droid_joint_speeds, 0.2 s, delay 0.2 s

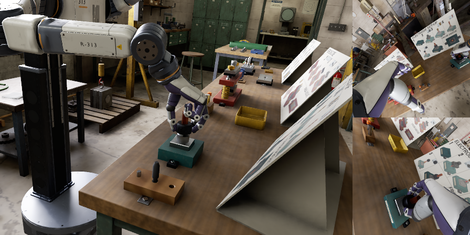R joints 72 54 -70 74 93 -57 -24, 658 -333 932, -1 0 -100, 79 62 -1, 32, tips 16 23 124, 24 70 125, 6 71 126, -10 40 58, -21 41 52. L joints 123 9 -82 84 85 -97 75, 517 -58 1269, 0 0 -100, -100 0 0, 96, tips 15 12 123, 21 -106 124, 4 -106 125, -13 -107 122, -28 -104 102. Torso joints 684. Camera 832 -931 1192, -29 89 -36, 93 35 10

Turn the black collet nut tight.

[0.03, -0.09, -0.09, 0.37, -1.23, -0.59, 2.28, 0.82, -0.007, -0.002, 0.000, 0.000, 0.000, 0.000, 0.000, 0.000, 0.000, -0.005, 0.003, -0.004, 0.000, 0.000, 0.000, 0.00, 0.00, 0.00, 0.00, 0.00, 0.00, 0.00, 0.00, 0.000, 0.000, 0.000, 0.000, 0.000, 0.000, 0.000, 0.000, 0.000, 0.000, 0.000, 0.000, 0.000, 0.000, 0.000, 0.000]
